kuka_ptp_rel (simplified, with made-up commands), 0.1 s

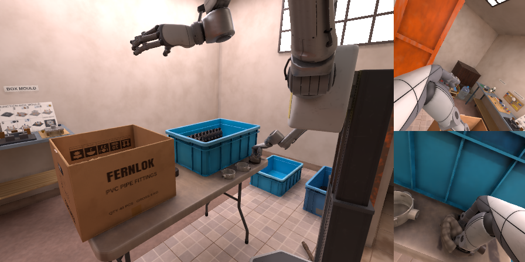R joints -20 63 -41 99 -29 -23 118, 358 -452 24, 10 23 -97, 93 -37 1, 0, tips 16 37 135, 25 53 135, 6 53 136, -11 47 60. L joints -3 127 28 132 -125 76 -11, 535 379 707, 92 -14 -37, -19 -98 -8, 104, tips 9 10 133, 25 -112 135, 7 -113 135, -11 -113 131. Torso joints 864. Base. Camera 60 908 612, 48 -84 -26, -87 -50 -1

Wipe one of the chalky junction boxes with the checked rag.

R: PTP_REL {A1 -0.78, A2 0.02, A3 0.74, A4 -0.07, A5 -0.43, A6 0.56, A7 0.14}
R: GRIP(0.0)
SET_base({forward 0.3, left -0.3, turn_left 0.01})
